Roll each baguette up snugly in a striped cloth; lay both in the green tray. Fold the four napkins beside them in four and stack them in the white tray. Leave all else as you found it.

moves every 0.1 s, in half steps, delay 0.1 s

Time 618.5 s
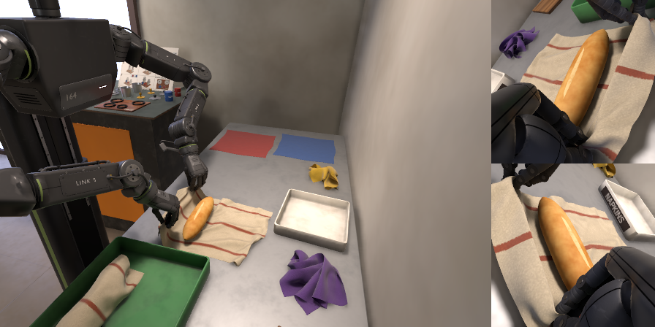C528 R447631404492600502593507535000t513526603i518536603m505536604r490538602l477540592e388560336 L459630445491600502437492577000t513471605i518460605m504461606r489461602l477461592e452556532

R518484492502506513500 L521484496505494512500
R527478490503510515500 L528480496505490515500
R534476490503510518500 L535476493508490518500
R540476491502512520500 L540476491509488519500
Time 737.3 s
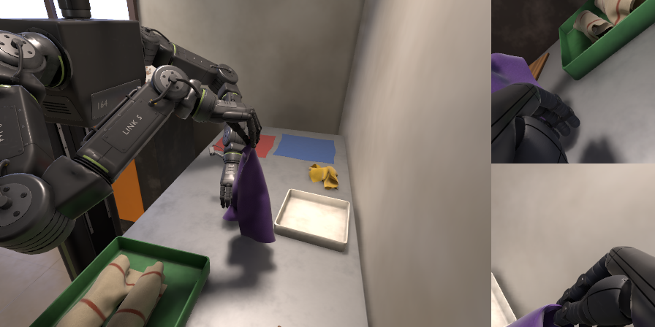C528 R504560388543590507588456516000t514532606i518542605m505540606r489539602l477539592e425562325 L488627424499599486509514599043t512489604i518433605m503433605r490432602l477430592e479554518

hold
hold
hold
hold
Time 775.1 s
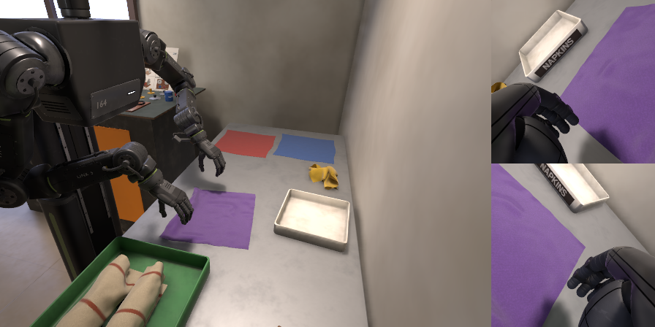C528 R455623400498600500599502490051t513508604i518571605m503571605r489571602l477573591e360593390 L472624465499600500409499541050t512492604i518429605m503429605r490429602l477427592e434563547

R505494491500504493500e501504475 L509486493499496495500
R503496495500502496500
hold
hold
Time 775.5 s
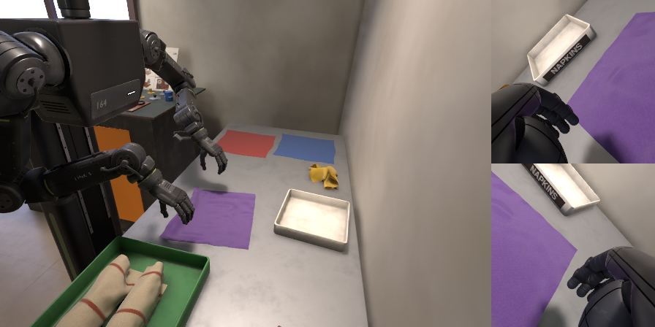C528 R456622399502600500599498488051t513508604i518571605m503571605r489571602l477573591e360593386 L473622464502600499408502539050t512492604i518429605m503429605r490429602l477427592e434563547

hold
R504504498t500505500i500495500m500495500r500495500l500495500 L499502497500498500500t500495500i500505500m500505500r500505500l500505500
R508508498t500507500i500496500m500498500 L502506497500496500500t501492500i500504500m500502500
R514516499t500502500i500498500m500498500r500499500e517508482 L504514493500492500500t500498500i500502500r500501500l500501500
R522522499t500504500i500498500m500498500r500499500e528512465 L505522491500488500500t500496500i500503500m500502500r500501500l500501500
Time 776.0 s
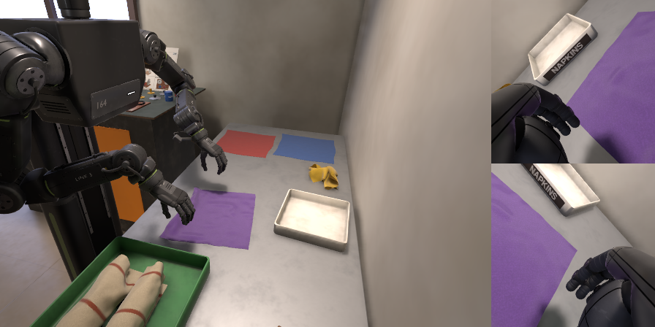C528 R457623399502600500599498488043t513512604i518567605m503568606r489567602l477568591e361593386 L474623464502600499407502538042t513487605i518433605m503432605r490433602l477432592e434564546

R531530499t501512498i500493499m500495499e539516453 L510530487500482500500t501487498i500508499m500505499
R539538497t500503500i500498500m500499500e547516451 L513538487500478500500t500498500i500501500m500501500
R543544498t500497500i500501500m501500500e553514453 L515542483500476500500t500504500m500500501
R545546499m500501500e556512456 L515546483501476498500m500499501
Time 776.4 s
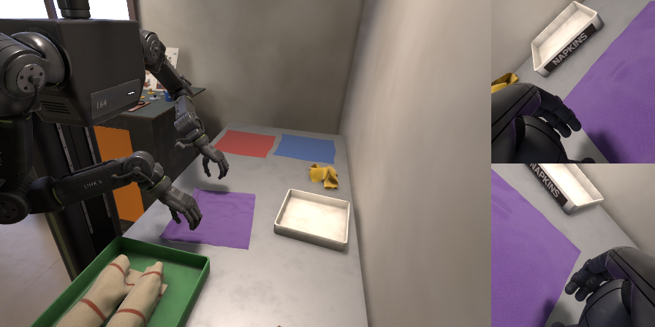C528 R462628399502600500599498488034t513518604i518563605m503565605r489567603l477568591e366596379 L475628463502600499404502528033t513481604i518437605m504434605r490433603l477432592e432570542

R542544499e549510468 L512544484501478498500
R536542498e542508472 L511542486501480498500
R527538497e533504475 L508538491500484500500
R520532498e528502477 L504534493500488500500
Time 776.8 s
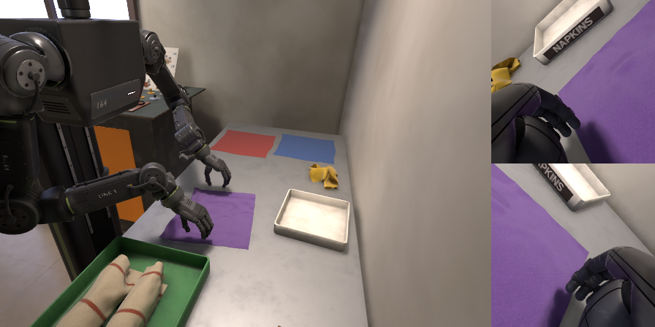C528 R469636399502600500599498488040t513513604i518565605m503566605r489567603l477568591e375597373 L478636460502600500401502515040t513487604i518434605m503434606r490434603l477432592e429578536

R512528500e515502486 L503528495
R504524500e507500492 L499522497
R500518500 L499518497
R498514499 L498514499
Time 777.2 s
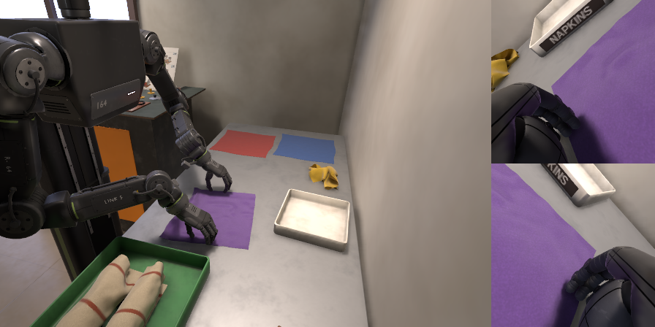C528 R471641399502600500599498488040t513513604i518565605m503566605r489567603l477568591e379598371 L478641459502600500401502511040t513487604i518434605m503434606r490434603l477432592e428581532

R498510499 L500510500
R498508499 L500506500
hold
Lm500500499
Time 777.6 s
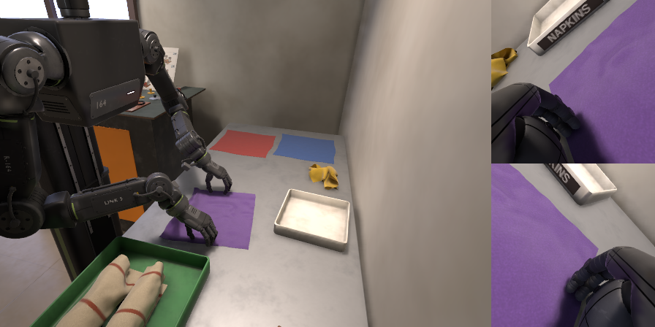C528 R471642399502600500599498488039t513514604i518565605m503566605r489567603l477568591e379598371 L478642459502600500401502512040t513487604i518434605m504434606r490434603l477432592e428581532

Rt499499501
Lt500500501
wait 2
Rt500504500i500495500m500495500r500495500l500493500 L499506502t500495500i500505500m500504500r500506500l500505500
hold
Rt500504500m500495500r500494500l500494500 Lt500495500m500504501r500506500l500505500
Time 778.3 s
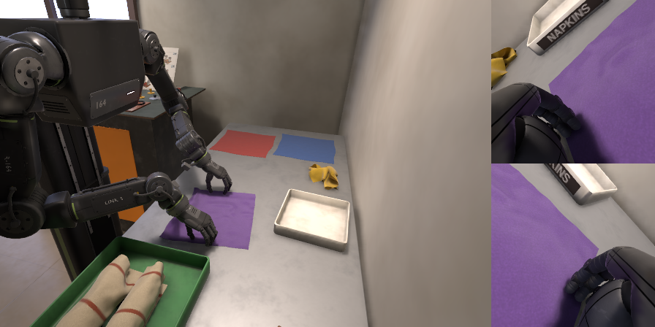C528 R471642399502600500599498488036t513514604i518563605m503563605r489564603l477564591e379598371 L478642459502600500401502512037t513486605i518437605m504436605r490437603l477435592e428582532

Rt500504500i500496500m500495500r500494500l500494500 Lt500495500i500504501m500504501r500506500l500505500
Rt500504500i500496500m500495500r500494500l500495500 Lt500495500i500504500m500505500r500506500l500505500
Rt500505500i500496500m500495500r500494500l500495500 Lt500495500i500505500m500506500r500506500l500505500
Rt500505500i500496500m500495500r500494500l500495500 Lt500495500i500506500m500506500r500506500l500505500
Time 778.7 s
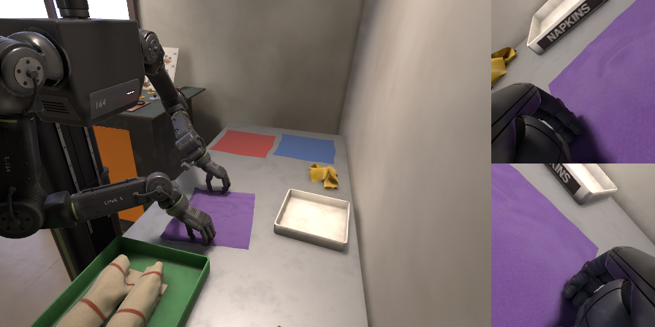C528 R471642399502600500599498488028t513516604i518557605m503557605r489557603l477557591e379598371 L478642459502600500401502512028t512483605i518442605m504442605r490444603l477441592e428581532

Rt500505500i500496500m500495500r500494500l500496500 Lt500495500m500505500r500506500l500505500
Rt500505500i500496500m500495500r500494500l500496500 Lt500494500i500505500m500506500r500506499l500505500
Rt500505500i500496500m500495500r500494499l500496500 Lt500494500i500506500m500506500r500506499l500505500
Rt500505500i500496500m500495500r500494499l500496500 Lt501494500i500506500m500506500r500506500l500505500
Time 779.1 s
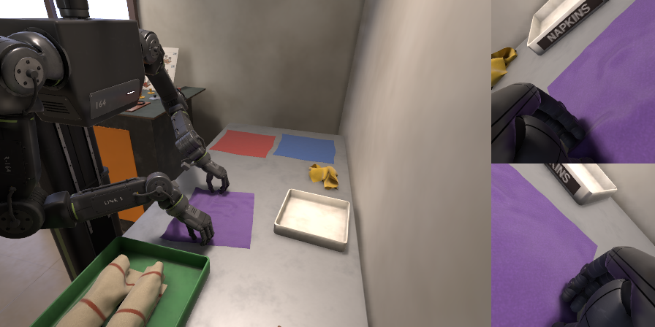C528 R471642399502600500599498488018t512521604i518553605m503551605r489549603l477551591e379598371 L478642459502600500401502512017t512478605i518448606m504449606r490452602l477448592e428581532

Rt500505500i500496500m500495500r500494500l500496500 Lt501494500i500506500m500506500l500505500
Rt501505500i500496500m500495500r500495500l500496500 Lt501494500i500506500m500506500r500505500l500505500
Rt501505500i500496500m500495500r500495500l500496500 Lt500494500i500506499m500506500r500506500l500505500
Rt501505500i500495500m500495500r500495500l500496500 Lt500494500i500507498m500506500l500506500
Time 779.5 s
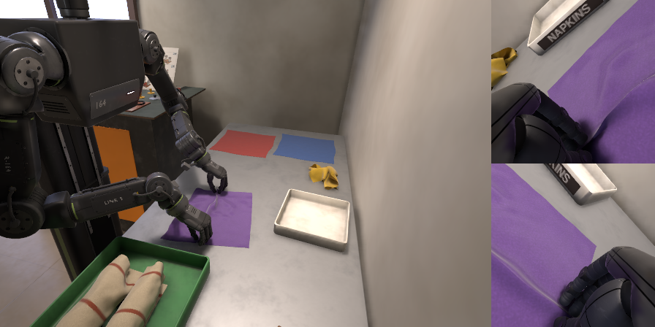C528 R471642399502600500599498488008t512526604i518548605m503545605r489542602l476546591e379598371 L478642459502600500401502512003t512472605i518456606m504457606r490458602l476454592e428581532

Rt500505500i500495500m500495500l500495500 Lt500493499l500505500
Rt500505500i500495500m500495500l501495500 Lt501492498m500502499
Rt500501500i500495499 Lt502482493i498509496m500505497
Rt501503499m500498499 Lt503474489i498514494m501507496
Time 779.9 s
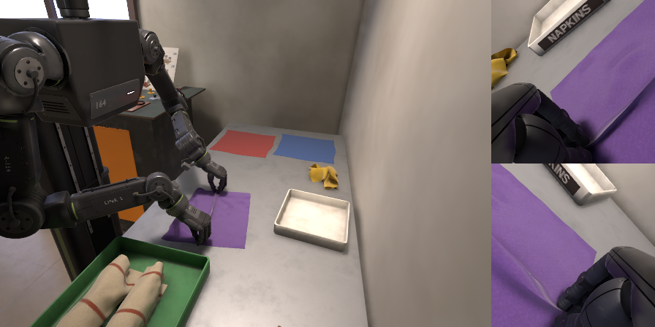C528 R471642399502600500599498488001t512528605i518542606m503540606r489538602l477540592e379598371 L478642459502600500401502512000t512470605i518458605m503459606r490462602l476459592e428581532

Rt502513496i499495498m501496498 Lt503473488
Rt503522492i499492496m501494496 Li499514494
Rt503527489i498489495m501492496 Lm499507496
hold
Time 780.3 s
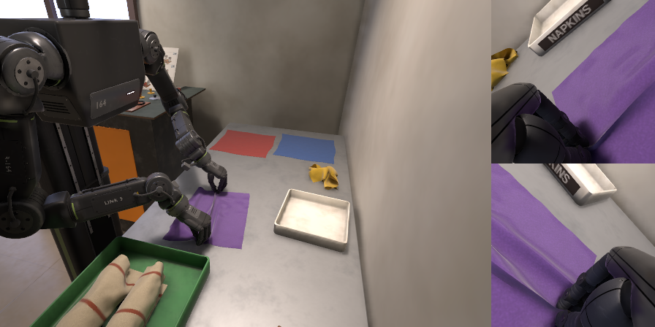C528 R471642399502600500599498488000t513532604i519541605m503539605r489538602l477539591e379598371 L479642459502600500401502512000t512469605i518460605m505460606r490462602l476460592e428581532

Li497514494m500508496
Rt502523490 Lt503474488
hold
hold
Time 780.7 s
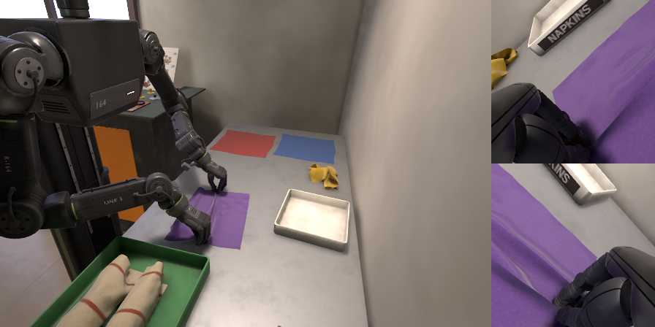C528 R471642399502600500599498488000t513535604i523541605m502538605r489538602l477539591e379598371 L478642459502600500401502512000t512468605i519459605m503461605r490462602l476460592e428581532

Ri493488494
Rt502522489
hold
Ri494487494
hold
Ri495486494
hold
Ri497485493
hold
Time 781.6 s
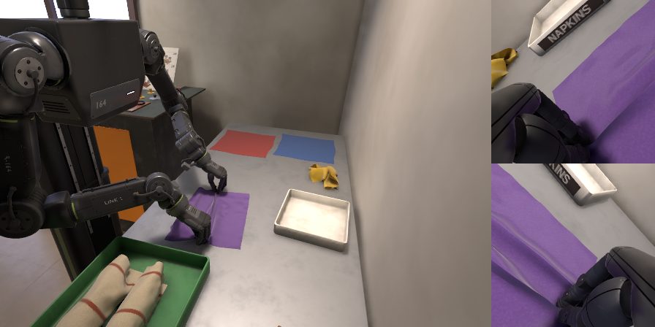C528 R471642400502600500599498488000t512536604i518542606m502539605r489538602l477539591e379598371 L478642459502600499401502512000t512468605i519459605m504461605r490462602l476460592e428581532

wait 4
R499504497 L500504500
R499500497 L500500500
R499494497 L500494500
R499486497 L500486500e509494505
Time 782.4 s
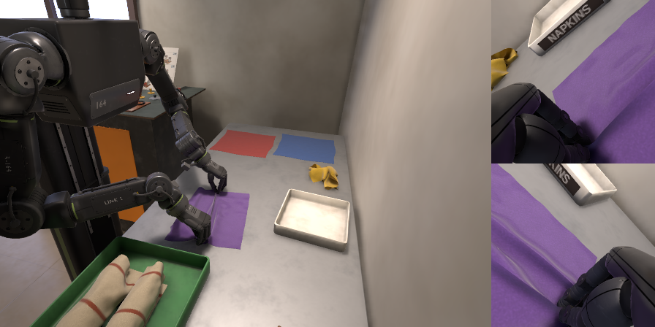C528 R471642400502600500599498488000t512536604i518543606m502539605r489538602l477539591e379598371 L479642459502600500401502512000t512468605i519459605m504461605r490462602l476460592e428582532

R498476499 L497476501
R498468499 L498468499
R501460498 L500462500
R504456498 L503456499
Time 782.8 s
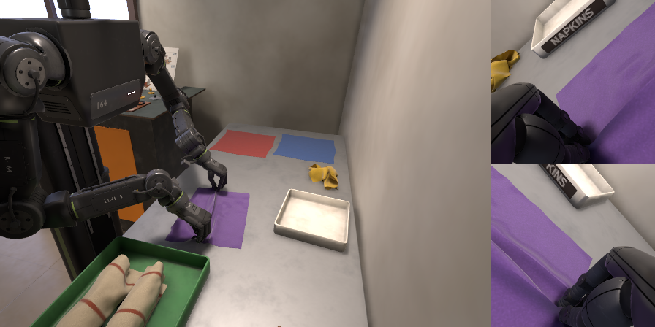C528 R472639399502600500599498488000t512536604i518543606m502539605r489538602l477539591e379598371 L479639459502600500401502512000t512467605i519459605m504461605r490462602l476460592e429581533

R506450497 L505450499
R506448497 L506446497
R509446496 L509446496
R509446496 L510446494
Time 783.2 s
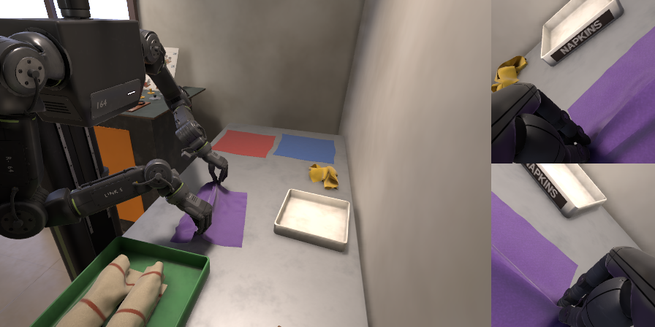C528 R473631399502600500599498488000t512536604i518543606m502539605r489538602l477539591e380598371 L480631459502600500401502512000t512467605i519459605m504461605r490462602l476460592e431579534

R509450496 L510450494e501506494
R508458498 L508458495e479518485
R505468499 L505468496e453532473
R504476498 L503478499e440536467
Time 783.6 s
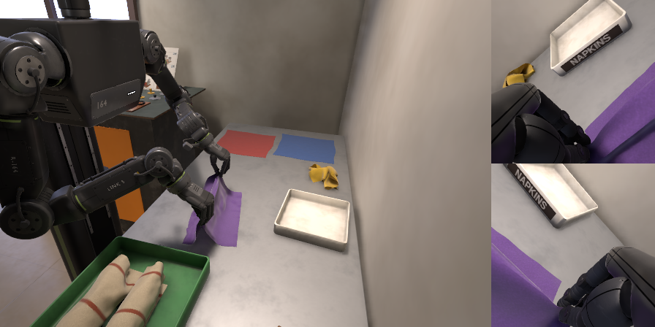C528 R474623398502600500599498488000t512536604i518543606m502539606r489538602l477539591e384599371 L482622458502600500401502512000t512467605i519459605m504461605r490462602l476460592e431580533

Le452528474
hold
hold
hold
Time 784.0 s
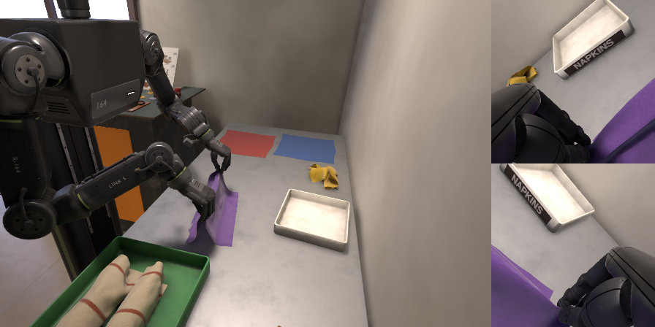C528 R475620398502600500599498488000t512536604i518543606m502539606r489538602l477539591e385599371 L482620458502600500401502512000t512467605i519459605m504461605r490462602l476460592e424584529

hold
hold
hold
R496500500
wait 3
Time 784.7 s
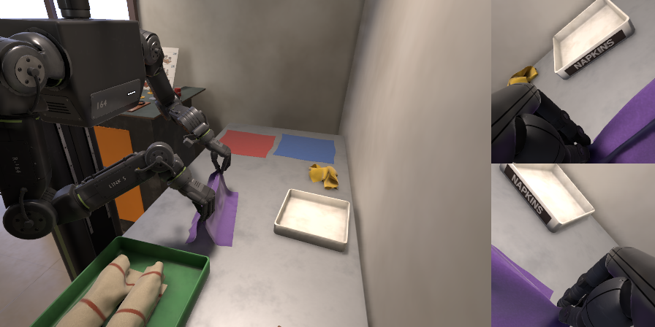C528 R475620398502600500599498488000t512536604i518543606m502539606r489538602l477539591e385599371 L482620458502600500401502512000t512467605i519459605m504461605r490462602l476460592e423585529

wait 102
R500496500 L501494498
R503492499499502497500 L505490499499500497500
R506484497499502495500 L509484496499502495500e498504492
R510478494500502493500 L515478495500504493500e497508489
R514470492498504492500 L521470492500504493500e501510487
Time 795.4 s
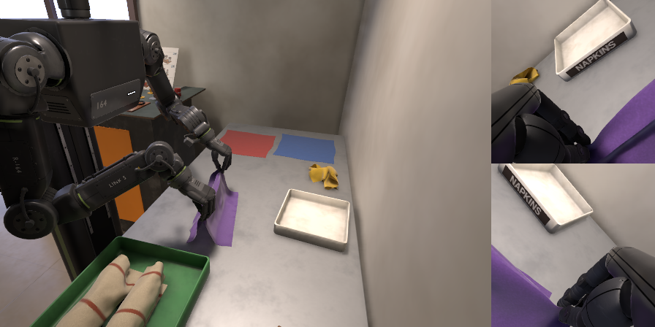C528 R476619398503600500599497487000t512536604i518543606m502539606r489538602l477539591e386599372 L483619458503600499401503512000t512467605i519459605m504461605r490462602l476460592e424585528

R518464490499506490500e511502516 L527464490499506490500e508510486
R520460489497506489500e512504528 L532458489498506487500e515508486
R522456490498506487500e510504534 L537456489498508487500
R525456489496506486500e514502527 L538456487496508486500
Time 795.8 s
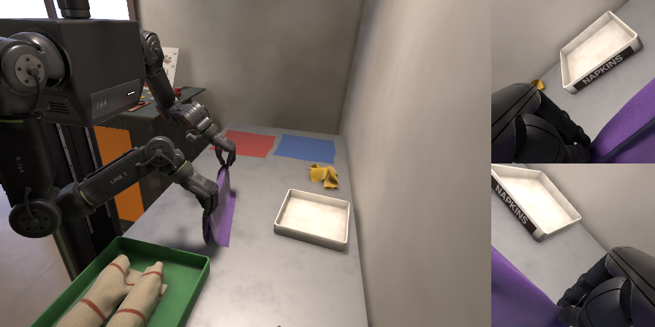C528 R479613397508600499598492485000t512536604i518543606m502539606r489538602l477539591e387599373 L488613457508600499401508515000t512467605i519459605m504461605r490462602l476460592e425586526

R525456489497508485500 L540456487497508485500
R526458487497508485500 L541458485497508485500
R526460487497508485500 L543460486497508485500
R525464489496508486500 L543464486496508486500
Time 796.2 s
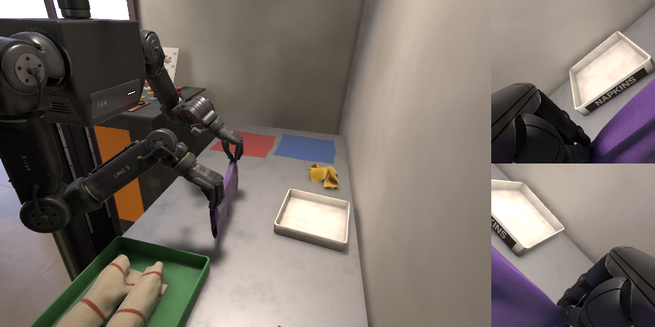C528 R484606395516599497597484481000t512536604i518543606m502539606r489538602l477539591e390599377 L495606455516599497403516519000t512467605i519459605m504461605r490462602l476460592e430586525

R522468490496508486500 L540468487496508486500
R518474492497506489500 L535474488497506489500
R516478493497506489500 L529476489497506489500
R510484494 L521482492
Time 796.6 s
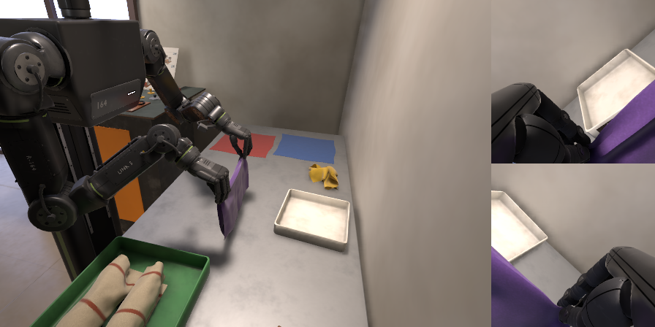C528 R488601393523597494594476477000t512536604i518543606m502539606r489538602l477539591e393599378 L502601452523597494406524523000t512467605i519459605m504461605r490462602l476460592e435586523

R508490495499504495500 L515488495499502495500
R502494497
hold
R498498499
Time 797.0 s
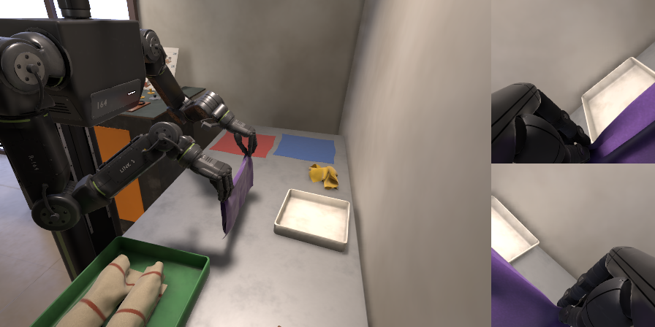C528 R490599393526596493593473475000t512536604i518543606m502539606r489538602l477539591e395599379 L506599451526596493407527524000t512467605i519459605m504461605r490462602l476460592e437586523

hold
hold
hold
hold
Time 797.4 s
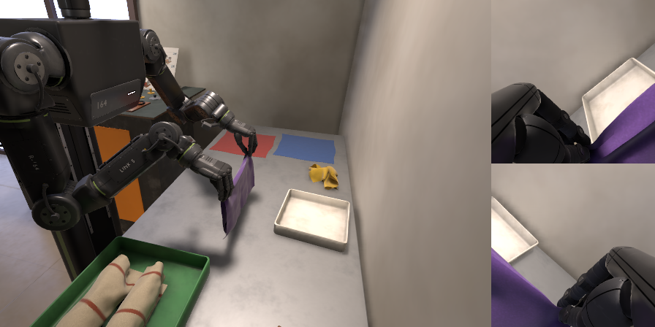C528 R490598393526596493593473475000t512536604i518543606m502539606r489538602l477539591e395599379 L506598451526596493407527524000t512467605i519459605m504461605r490462602l476460592e437586523

hold
hold
hold
hold
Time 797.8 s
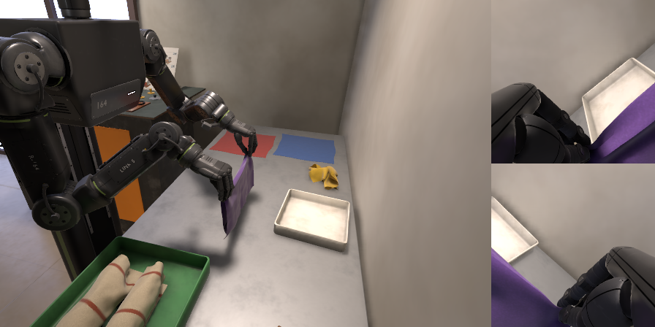C528 R490598393526596493593473475000t512536604i518543606m502539606r489538602l477539591e395599379 L506598451526596493407527524000t512467605i519459605m504461605r490462602l476460592e437586523

hold
hold
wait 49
R501502498 L501502498
R505506496 L506506497
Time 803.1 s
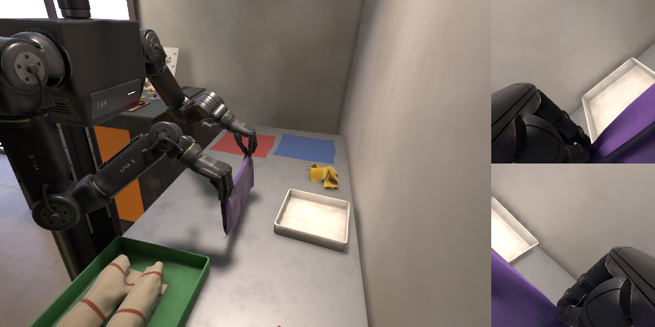C528 R490599393526596493593473475000t512536604i518543606m502539606r489538602l477539591e395599379 L506598451526596493407527524000t512467605i519459605m504461605r490462602l476460592e437586523

R512512495 L512512495
R518518492 L520518493
R526526492 L527526490
R531532490 L531532490
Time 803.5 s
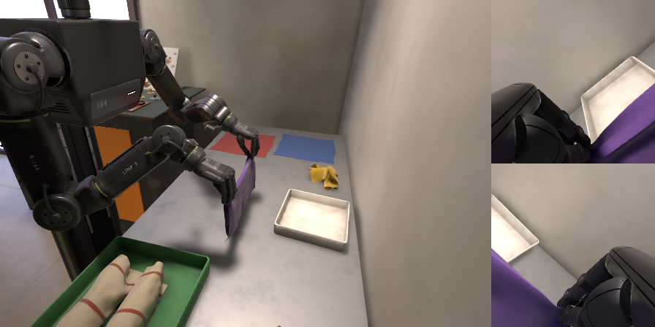C528 R493601392526596493593473475000t512536604i518543606m502539606r489538602l477539591e396599379 L509601450526596493407527524000t512467605i519459605m504461605r490462602l476460592e437586522

R528538491 L528538491
R521540492 L520540493
R506542497 L506542497
R493544500 L493542500
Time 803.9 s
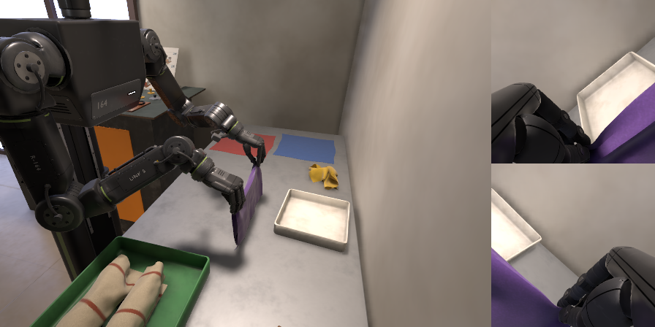C528 R498607391526596493593473475000t512536604i518543606m502539606r489538602l477539591e397599378 L513607449526596493407527524000t512467605i519459605m504461605r490462602l476460592e438587519

R476544505e470500480 L476544505
R465544507e466500464 L464544509
R457544510e465496454 L456544511
R452546511e463496457 L452544511
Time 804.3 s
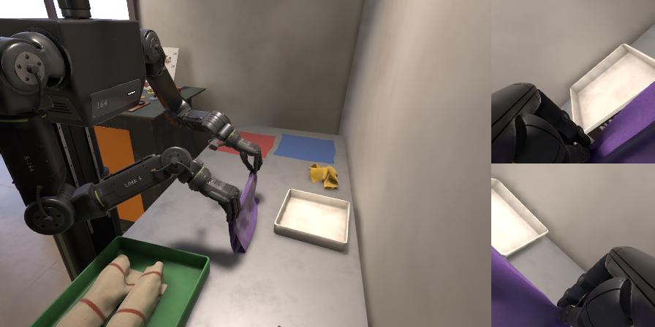C528 R494615392527596492593472475000t512536604i518543606m502539606r489538602l477539591e393599375 L510615450526596493407527524000t512467605i519459605m504461605r490462602l476460592e434588520

R452546511e458496468 L451544513
R451546513 L451544513
R451544513 L451544513
R450542514 L451542513e459494515
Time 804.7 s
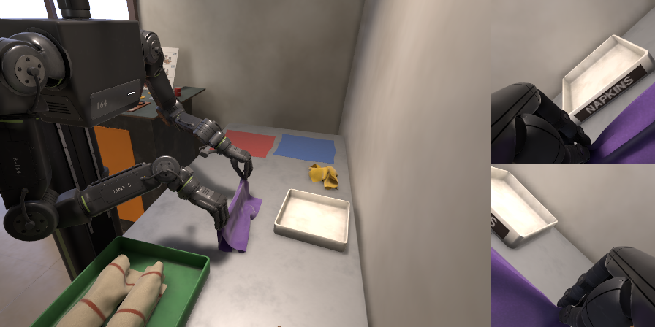C528 R486623394527596493593472475000t512536604i518543606m502539606r489538602l477539591e386599370 L502623452527596493407527524000t512467605i519459605m504461605r490462602l476460592e426588523

R448542513e445494514 L449542512
R446540512e444492516 L448540513502502501500
R446538512502500501500e447490515 L446538512
R446536512501500503500 L446536512501500503500
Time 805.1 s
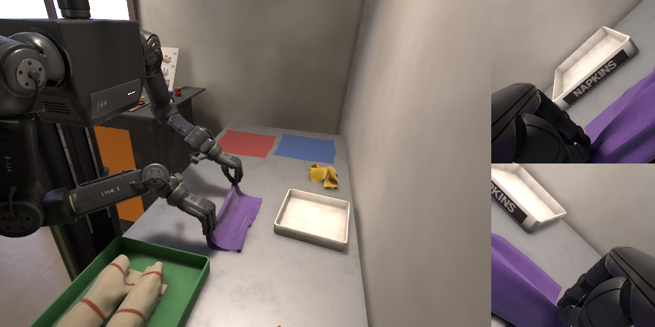C528 R478630396527596493593472475000t512536604i518543606m502539606r489538602l477539591e377598372 L494630454526596493407527525000t512467605i519459605m504461605r490462602l476460592e418587525

R448534513 L446534512
R449532512501500503500 L448530513501500503500
R453526512501500503500 L453526512501500503500
R457522510 L456522511
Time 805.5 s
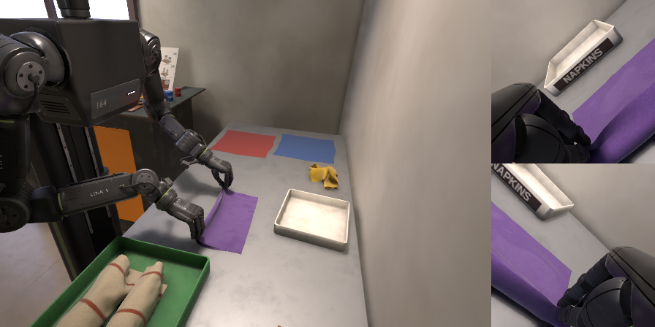C528 R469635398525597493593474475000t512536604i518543606m502539606r489538602l477539591e369596373 L485635457525597493407526525000t512467605i519459605m504461605r490462602l476460592e411586526

R464518509501500503500 L464518509501500503500
R471514506 L471512506
R478508506 L481508505
R486504504 L486504504
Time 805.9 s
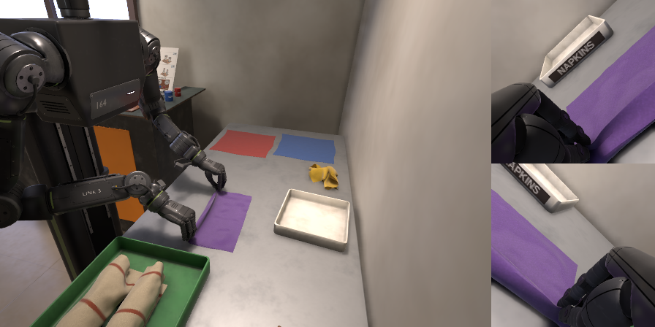C528 R464638400524597493594475475000t512536604i518543606m502539606r489538602l477539591e364594374 L479638458524597493406525525000t512467605i519459605m504461605r490462602l476460592e405584527

R492502502 L492502502502500501500
hold
hold
hold
hold
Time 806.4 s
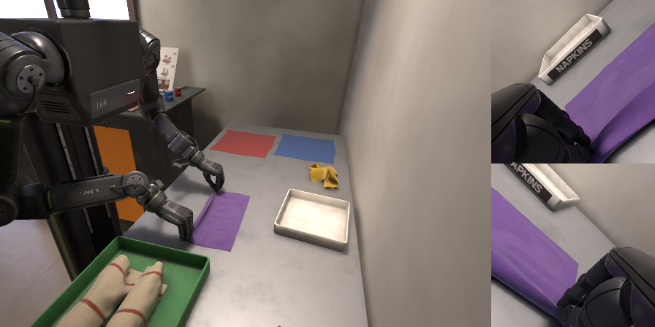C528 R462639400524597493594475475000t512536604i518543606m502539606r489538602l477539591e363594374 L478639459523597494406524525000t512467605i519459605m504461605r490462602l476460592e404584528

hold
L501500498
R501500498
hold
hold
R500500500
hold
hold
L500500500
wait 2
Rt504519491i499486494m502494497r500502500l499502501 Lt503477490i497512495m500505497r500498500l500499500
Rt502506497i500497498m501503499r499510501l498507501 Lt502490496i499501499m500495499r499490501l499492501
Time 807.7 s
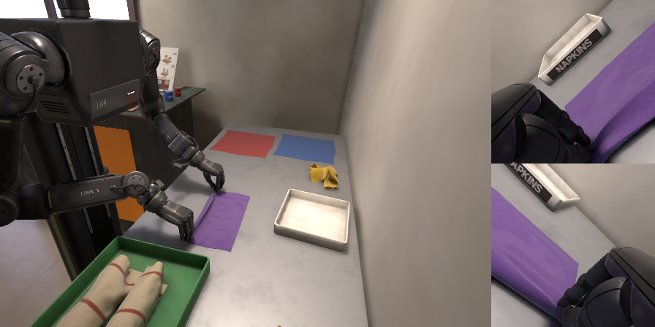C528 R462639400524597493594475475000t511536604i517543606m502539606r489538602l477539592e363594374 L478639458523597494406524525000t512467605i519459605m503461605r490462602l476460592e404584528

Rt501490500i501511500m501515500r499516501l499519501 Lt501507499i500488500m500484500r499483501l499482501
Rt501482501i502516500m500522501r500518501l500519500 Lt500515500i499482501m500481500r499482501l500481500
Rt501481501i500517499m501517499r501511499l501512499 Lt500518501i499481499m501484500r501490499l501488499
Rt500489500i500509499m501508499r501508499l501506499 Lt500511501i498490500r501493499l501494499
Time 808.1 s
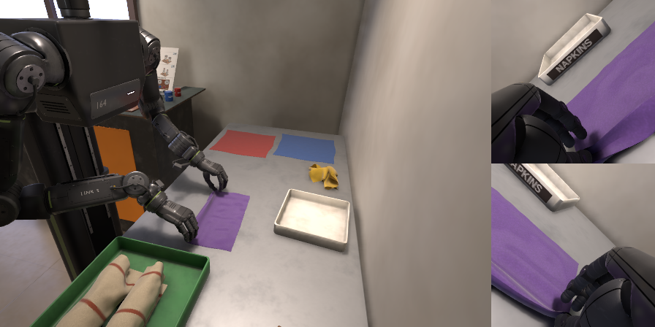C528 R462639400524597493594475475020t512524604i518556606m503557606r489555603l476558593e363594374 L478639459523597494406524525018t513476604i519445606m503444605r489444603l476442593e404584528

Rt500497500l501504499 Lt500504500m500497500l501497499
hold
Li500501500
hold
hold
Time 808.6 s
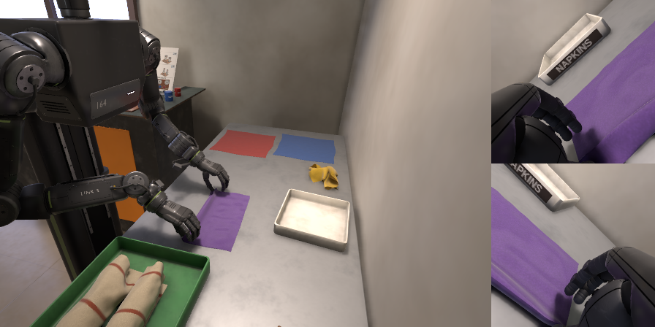C528 R462639400524597493594475475031t512518604i518561605m504561605r489561602l477563591e363594374 L478639459523597494406524525030t513482604i517440606m503439605r490439602l477438591e404584528

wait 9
R498494499 L500494500t500505500i500495500m500495500r500494500l500495500
R498488496501500503500 L500488500t500507500i500493500m500493500r500493500l500493500
R494480494 L500480500499500502500
R493472491502500504500 L500472500501502503500t500503500
R492466490 L501464498501506505500
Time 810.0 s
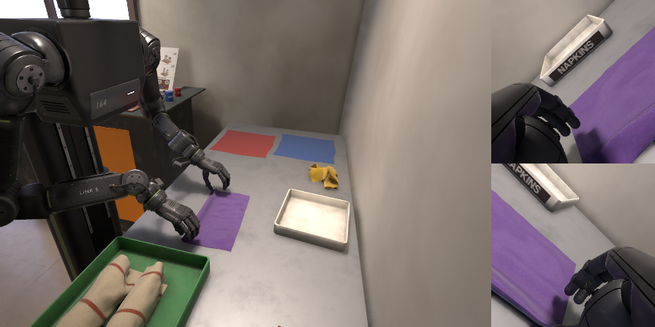C528 R462637400523597494594476475031t512518604i518561605m504561605r489561602l477563591e363594374 L478637459523597494406524525043t512489604i517433606m503433605r490433602l477431591e405584528

R489462487501500505500 L503460495501510505500
R489462484 L504462493502516504500
R488466481501500505500 L506466490504522505500
R488474481e497496477 L509472484504528505500
